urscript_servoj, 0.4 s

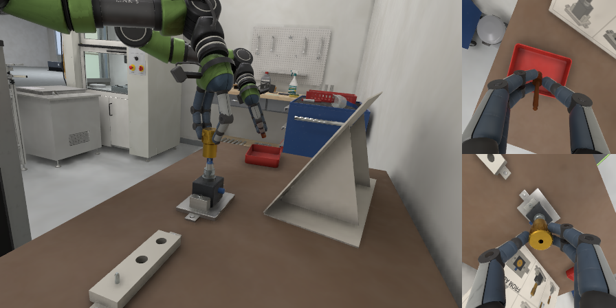R joints -39 25 70 -39 -85 -103, 556 74 162, 0 0 -100, -79 62 0, 27, tips 0 -22 145, 12 22 146, -12 23 147. L joints 35 18 67 46 -82 55, 592 460 107, 41 11 -91, 25 -97 0, 6, tips 0 13 145, 12 -10 146, -12 -11 146. Torso joints 829. Base. Camera 747 -446 296, -26 92 -30, 95 29 8
servoj([-0.6789, 0.4351, 1.2155, -0.6792, -1.4859, -1.7954]) # right
rq_move(200) # right
set_thumb([0.000, -0.022, 0.145]) # right
set_index([0.012, 0.022, 0.146]) # right
set_middle([-0.012, 0.023, 0.147]) # right
servoj([0.6132, 0.3158, 1.1763, 0.8041, -1.4372, 0.9634]) # left
rq_move(243) # left
set_thumb([0.000, 0.013, 0.145]) # left
set_index([0.012, -0.010, 0.146]) # left
set_middle([-0.012, -0.011, 0.146]) # left
set_torso([0.829])
set_base([0.000, 0.000, 0.0000])

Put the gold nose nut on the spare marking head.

servoj([-0.6795, 0.4332, 1.1824, -0.6819, -1.4556, -1.7699]) # right
rq_move(229) # right
set_thumb([0.000, -0.008, 0.140]) # right
set_index([0.012, 0.010, 0.142]) # right
set_middle([-0.012, 0.011, 0.143]) # right
servoj([0.6135, 0.3155, 1.1775, 0.8043, -1.4377, 0.9636]) # left
rq_move(255) # left
set_thumb([0.000, 0.008, 0.144]) # left
set_index([0.012, -0.006, 0.144]) # left
set_middle([-0.012, -0.007, 0.145]) # left
set_base([0.000, 0.000, 0.0002])
